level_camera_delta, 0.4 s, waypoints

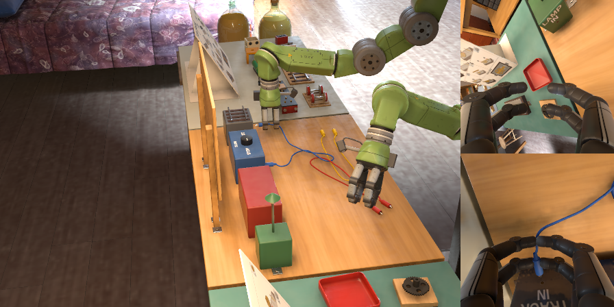R 87 940 1731, 0 100 0, 0 0 -100, 0, tips 18 -7 131, 18 5 131, -18 10 129, -18 -12 129. L 254 798 1076, -32 79 -52, 32 61 72, 28, tips 18 22 131, 18 -22 131, -18 -22 131, -18 22 131. Base. Camera 970, -3 51 86, 100 5 0

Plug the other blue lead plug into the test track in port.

R486501496499503500500t500517486i500474479m500476484r500525482 L500500500500500500499t500501500i500499500m500499500r500501500 B500500500
